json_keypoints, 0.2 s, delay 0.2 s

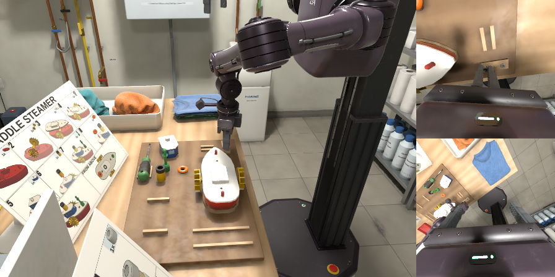R 396 -152 437, 0 0 -100, -53 -85 0, 110. L 378 89 45, 0 0 -100, -25 -97 0, 10. Base. Camera 498 950 615, -6 -84 -53, -100 7 0
{"right": {"points": [396.6, -152.3, 556.7, 430.6, -97.0, 436.6, 361.9, -207.4, 436.7]}, "left": {"points": [377.6, 89.1, 164.9, 373.8, 75.0, 44.8, 381.3, 103.6, 44.9]}, "base": [0.0, 0.0, 0.000]}

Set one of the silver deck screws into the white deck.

{"right": {"points": [396.3, -152.5, 556.7, 430.3, -97.4, 436.6, 361.6, -207.7, 436.8]}, "left": {"points": [385.6, 131.8, 209.2, 383.6, 122.2, 89.2, 387.8, 141.7, 89.2]}}
